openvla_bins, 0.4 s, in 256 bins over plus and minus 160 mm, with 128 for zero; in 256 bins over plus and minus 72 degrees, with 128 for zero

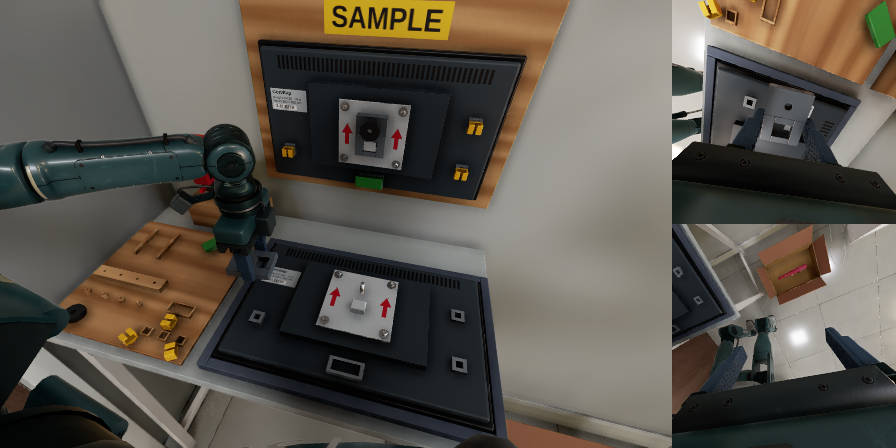R 409 137 167, 0 76 66, 91 26 -31, 110. L -142 64 556, 0 75 66, 15 -65 75, 53. Base. Head 24 41. Camera 530, 0 -75 -66

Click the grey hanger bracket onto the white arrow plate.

128 128 128 128 128 128 255 189 131 109 127 182 174 104 128 128 128 128 128
